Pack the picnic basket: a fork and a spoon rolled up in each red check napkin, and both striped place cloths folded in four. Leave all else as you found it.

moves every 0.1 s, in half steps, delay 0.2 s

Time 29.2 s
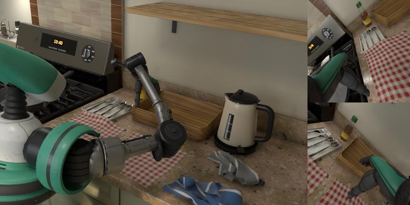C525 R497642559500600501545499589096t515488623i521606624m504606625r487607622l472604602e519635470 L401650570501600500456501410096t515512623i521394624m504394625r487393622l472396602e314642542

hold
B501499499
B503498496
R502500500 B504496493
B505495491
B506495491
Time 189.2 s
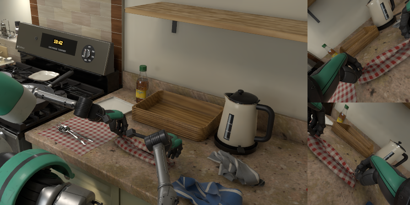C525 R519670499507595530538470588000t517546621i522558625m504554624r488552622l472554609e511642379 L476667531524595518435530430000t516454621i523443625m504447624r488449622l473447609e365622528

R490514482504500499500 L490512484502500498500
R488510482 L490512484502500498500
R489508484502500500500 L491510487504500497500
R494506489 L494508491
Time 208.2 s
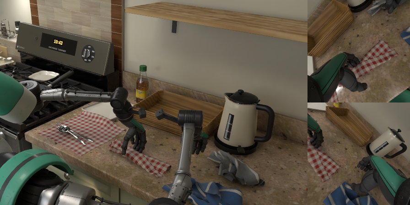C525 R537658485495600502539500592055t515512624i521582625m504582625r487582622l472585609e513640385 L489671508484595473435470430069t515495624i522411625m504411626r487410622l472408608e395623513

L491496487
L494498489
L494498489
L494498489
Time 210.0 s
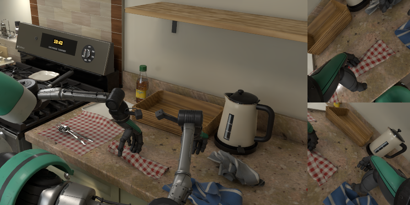C525 R537658485495600502539500592055t515512624i521582625m504582625r487582622l472585609e513640385 L486670503484595473435469431069t515495624i522411625m504411626r487410622l472408608e393623515

L494498493
L494498489e494490501
L494498489
L491496487
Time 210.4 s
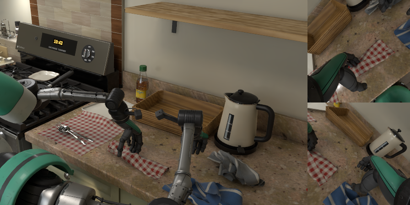C525 R537658485495600502539500592055t515512624i521582625m504582625r487582622l472585609e513640385 L485670503484595473435469431069t515495624i522411625m504411626r487410622l472408608e392623515

L491498487
L492496489
L491496487
L491498486
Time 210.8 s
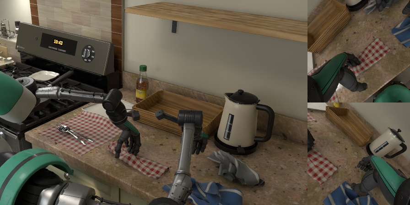C525 R537658485495600502539500592055t515512624i521582625m504582625r487582622l472585609e513639385 L484669500484595473435469430069t515495624i522411625m504411626r487410622l472408608e391621516

L491498486
L491498487
L494498489
L494500489
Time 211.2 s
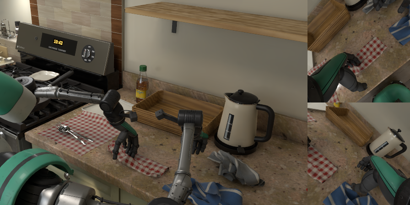C525 R537658485495600502539500592055t515512624i521582625m504582625r487582622l472585609e513639385 L482669497484595473435469430069t515495624i522411625m504411626r487410622l472408608e390621516

L494500491
hold
hold
hold
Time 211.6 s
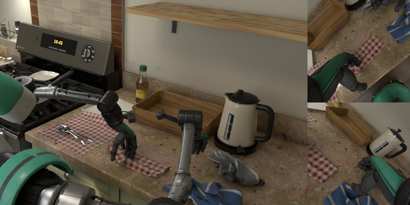C525 R537658485495600502539500592055t515512624i521582625m504582625r487582622l472585609e513639385 L481669495484595473435469430069t515495624i522411625m504411626r487410622l472408608e390621517

L500498498
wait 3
L500502500
L498504498
L497508496
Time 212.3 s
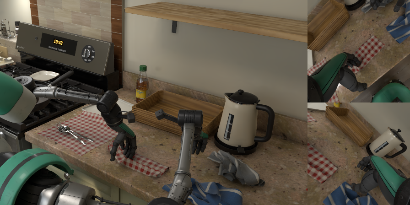C525 R537658485495600502539500592055t515512624i521582625m504582625r487582622l472585609e513639385 L481669495484595473435469431069t515495624i522411625m504411626r487410622l472408608e390621517

L495510495
L494510491
L494510489
L494508489
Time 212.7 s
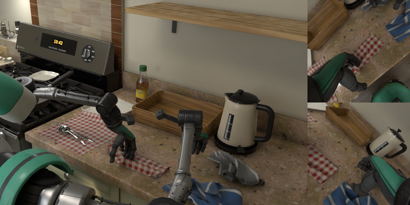C525 R537658485495600502539500592055t515512624i521582625m504582625r487582622l472585609e513639385 L480671494484595473435469431069t515495624i522411625m504411626r487410622l472408608e389622517

L491506487
L489504486
L489502484
L489502484
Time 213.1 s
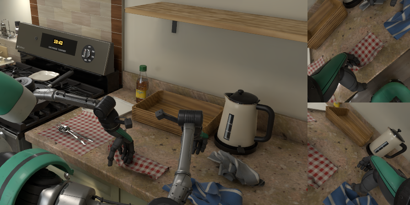C525 R537658485495600502539500592055t515512624i521582625m504582625r487582622l472585609e513639385 L478673492484595473435469431069t515495624i522411625m504411626r487410622l472408608e389622518

L491500486
L491496486
L494490489
L494480493e498482498
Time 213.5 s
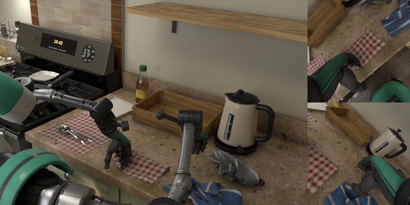C525 R537658485495600502539500592055t515512624i521582625m504582625r487582622l472585609e513639385 L476673488484595473435469430069t515495624i522411625m504411626r487410622l472408608e388622518

L494472501
L495468515
L494468530
L492468540
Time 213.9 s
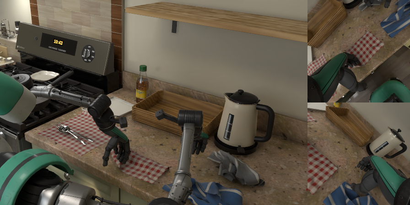C525 R537658485495600502539500592055t515512624i521582625m504582625r487582622l472585609e513640385 L475669488484595473435469431069t515495624i522411625m504411626r487410622l472408608e387620518

L493468546
L496472548
L496478550
L499488553
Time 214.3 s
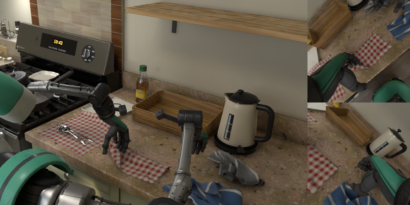C525 R537658485495600502539500592055t515512624i521582625m504582625r487582622l472585609e513640385 L474662497484595473435469431069t515495624i522411625m504411626r487410622l472408608e384618520

L501496555
L503500555
L502500551
L502500538
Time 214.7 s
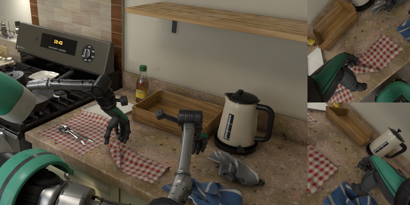C525 R537658485495600502539500592055t515512624i521582625m504582625r487582622l472585609e513640385 L474660508484595472435469431069t515495624i522411625m504411626r487410622l472408608e382618521

L501498524
L500498510
hold
L500500500
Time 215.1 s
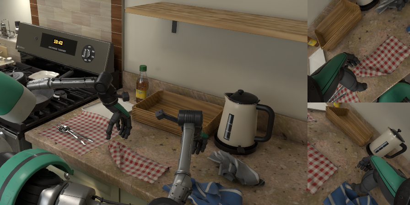C525 R537658485495600502539500592055t515512624i521582625m504582625r487582622l472585609e513640385 L474659515484595472435469431069t515495624i522411625m504411626r487410622l472408608e381619522

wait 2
L501500494500504500500
L501502487500510500500e498494498
L502506479500520500500
L503508475502528498500
